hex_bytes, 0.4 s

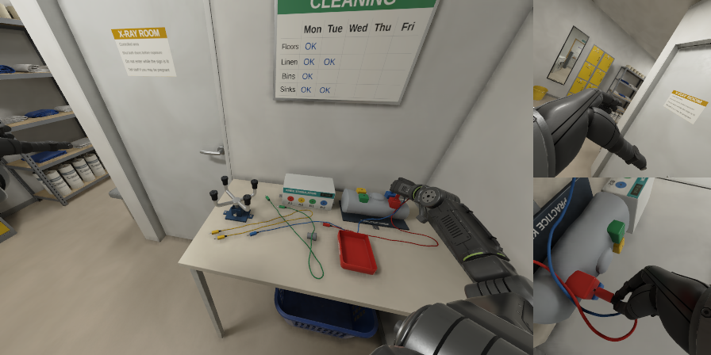R 552 444 588, 60 47 65, -73 0 68, 0, tips 12 35 104, 20 39 104, 6 37 60, -8 34 53, -17 33 48. L -402 111 293, 2 18 98, 97 23 -6, 81, tips 13 10 103, 18 -89 104, 3 -89 105, -11 -90 102, -24 -88 86. Base. Head -28 33. Camera 605, 0 55 84, 100 0 0

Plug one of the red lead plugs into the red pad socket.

8547F6847800800800FFF8098827CD8187947C17FE8027C48017FF7EE7FB8017DF7FF7FC7FB800800800000800800800800800800800800800800800800800800800800800800800800
